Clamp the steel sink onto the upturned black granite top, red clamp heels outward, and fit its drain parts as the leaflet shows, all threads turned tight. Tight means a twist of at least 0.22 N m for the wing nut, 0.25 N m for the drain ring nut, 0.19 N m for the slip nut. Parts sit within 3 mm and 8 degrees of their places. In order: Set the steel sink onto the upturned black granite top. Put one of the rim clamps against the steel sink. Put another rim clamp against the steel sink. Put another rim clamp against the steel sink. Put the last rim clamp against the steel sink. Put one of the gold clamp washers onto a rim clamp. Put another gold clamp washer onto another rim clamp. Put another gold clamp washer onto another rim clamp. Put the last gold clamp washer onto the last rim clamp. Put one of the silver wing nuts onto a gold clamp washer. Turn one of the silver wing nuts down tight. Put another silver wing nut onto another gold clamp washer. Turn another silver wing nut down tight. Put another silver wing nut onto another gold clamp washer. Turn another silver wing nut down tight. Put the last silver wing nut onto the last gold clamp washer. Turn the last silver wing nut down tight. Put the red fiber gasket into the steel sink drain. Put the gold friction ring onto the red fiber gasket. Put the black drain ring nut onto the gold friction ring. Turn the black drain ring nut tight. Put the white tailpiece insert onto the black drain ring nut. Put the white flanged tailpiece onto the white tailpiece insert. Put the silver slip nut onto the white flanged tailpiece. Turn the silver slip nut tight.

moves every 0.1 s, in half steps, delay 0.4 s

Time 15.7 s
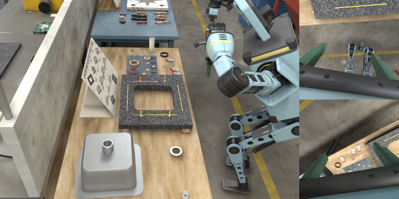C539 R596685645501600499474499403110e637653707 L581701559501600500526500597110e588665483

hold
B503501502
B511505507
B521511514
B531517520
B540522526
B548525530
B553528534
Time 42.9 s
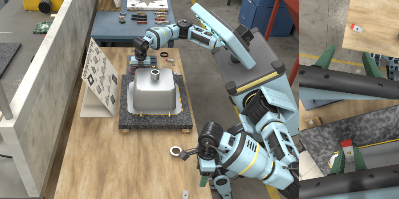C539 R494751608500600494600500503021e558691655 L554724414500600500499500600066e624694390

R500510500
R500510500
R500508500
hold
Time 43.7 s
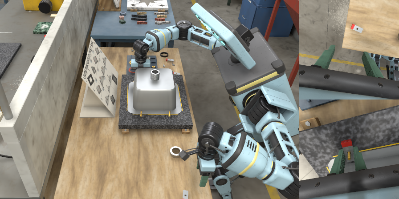C539 R494756608500600494600500503021e558693655 L554724414500600500499500600066e624694390

hold
R500482500 L498506502500508500468
R500452500 L496518504500524500500
R519438516502500500500 L493536507500548500500
R552448546 L489550507500576500500
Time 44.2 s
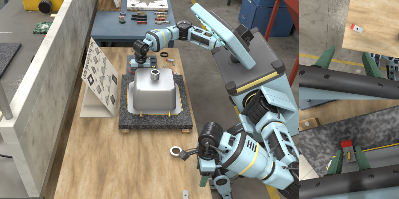C539 R494756608500600493600500503031e558694655 L554724414500600500499500600066e624694390

R578460570502502500500e576484568 L487558511500596500500
R589462579502502500500e590486569 L485560515498604500500
R593462578504502500500 L485560513498606500500
R593462580 L485562511500606500500
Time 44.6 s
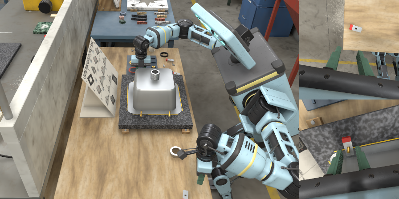C539 R495747609500600494600500503031e559690657 L553728414500600500519500598034e624695390

R593460580504502498500 L485562513500602500500
R595460580504502498500 L483562513500596500500
R591464579504500498500 L485558511500578500500
R582466571504500498500 L489546509500550500500
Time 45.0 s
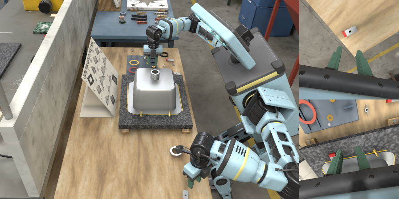C539 R513738626499600496600501501031e578688671 L550741417500600499581500558034e622695390

R565472557 L492528505500526500500
R543482538 L496512502
R524490520
R509496507
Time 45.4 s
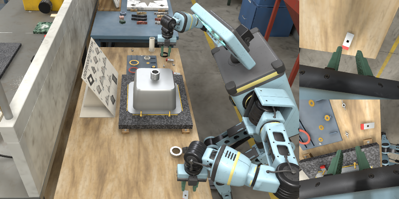C539 R531731641499600498600501500031e601691680 L547753420500600500600500498034e618696390

hold
hold
hold
L498524502500498502500
